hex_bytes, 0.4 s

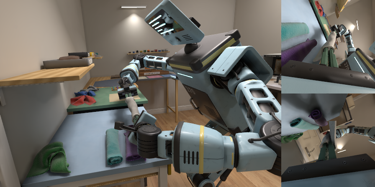R -72 256 841, 18 26 -95, 98 -16 14, 5. L -28 269 612, -19 11 97, 55 -81 20, 4. Base. Camera 1162, -1 25 97, 100 5 0

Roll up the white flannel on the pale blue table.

8647E199B84F8BEB8AFFF78974E6A38557D45B2FFF800800800
